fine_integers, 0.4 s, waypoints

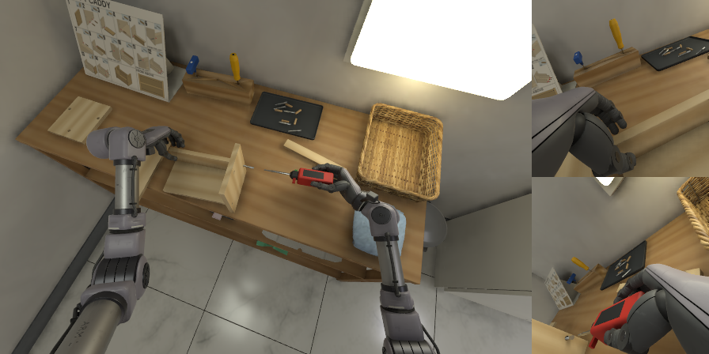R 519 -157 861, 18 97 -16, 96 -20 -18, 35, tips 15 20 124, 23 71 125, 5 71 125, -13 70 121, -32 64 109. L 616 297 856, -7 -27 -96, -98 22 1, 36, tips 15 -21 125, 23 -72 125, 5 -72 125, -13 -73 122, -34 -73 109. Base. Head 0 66. Camera 219 0 1528, 41 0 -91, 0 -100 0
51867,-15724,86124,-15463,-10683,-11250,3530,1546,2030,12441,2259,7053,12541,500,7067,12526,-1287,7048,12148,-3164,6409,10947,61587,29716,85583,18201,-22654,2536,3617,1472,-2120,12468,2277,-7240,12517,500,-7234,12518,-1311,-7319,12176,-3352,-7306,10935,0,0,0,-1,11499

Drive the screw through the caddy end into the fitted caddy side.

52133,-14905,86059,-15465,-10675,-11246,2043,2166,6836,10235,2060,4266,11541,500,5497,11928,-1287,6344,11962,-3128,6467,10948,61506,29125,83750,18218,-22663,2553,3611,1482,-2127,12469,2294,-7187,12502,500,-7228,12522,-1333,-7353,12172,-3381,-7315,10936,11,0,0,-9,11499
